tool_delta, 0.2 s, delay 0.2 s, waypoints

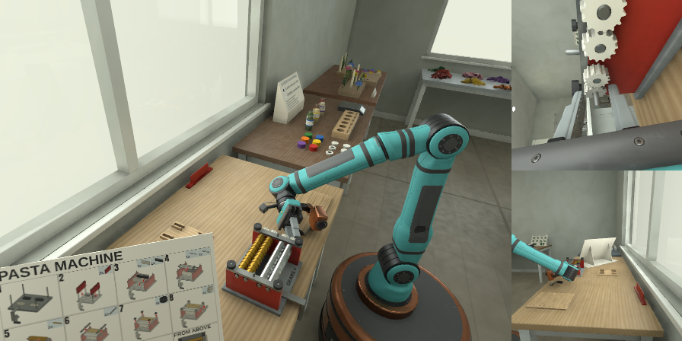R 159 661 675, 10 13 -99, -23 97 11, 31. Base. Camera 740, 3 53 85, 100 -6 0

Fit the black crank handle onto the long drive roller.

R464481432486495478500 B500500500
